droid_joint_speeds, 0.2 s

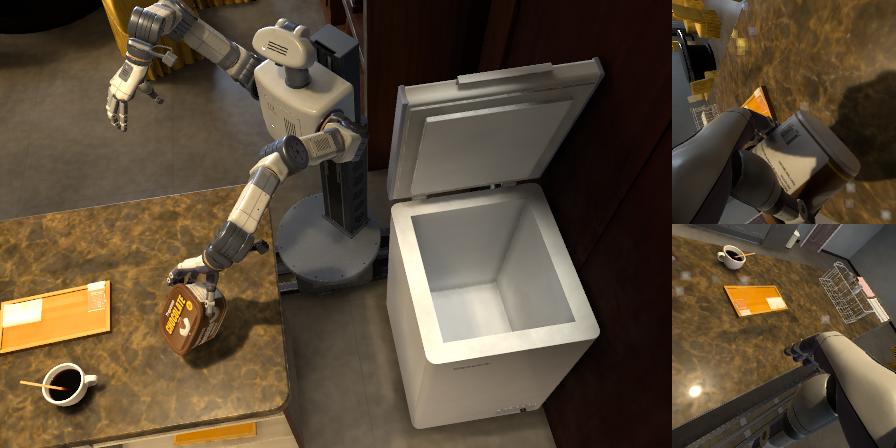R joints 150 10 -103 53 -67 97 -139, 519 -56 1242, 0 0 -100, 100 0 0, 96, tips 15 -12 123, 21 106 124, 4 106 125, -13 107 122, -28 104 102. L joints 129 4 129 34 73 86 43, 728 354 1070, 65 22 -72, 1 95 30, 96, tips 15 10 124, 21 -102 125, 5 -102 127, -12 -99 123, -28 -105 101. Torso joints 628. Base. Camera 904 1062 2352, -36 -40 -84, -69 72 -5

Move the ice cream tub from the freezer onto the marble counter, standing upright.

[0.01, 0.01, 0.00, 0.01, 0.00, 0.00, 0.01, 0.00, 0.000, 0.000, 0.000, 0.000, 0.000, 0.000, 0.000, 0.000, 0.000, 0.000, 0.000, 0.000, 0.000, 0.000, 0.000, -0.01, -0.12, 0.04, 0.30, 0.07, -0.22, -0.23, 0.14, 0.000, 0.000, 0.000, 0.000, 0.000, 0.000, 0.000, 0.000, 0.000, 0.000, 0.000, 0.000, 0.000, 0.000, 0.000, 0.000, 0.000, 0.000, 0.00]
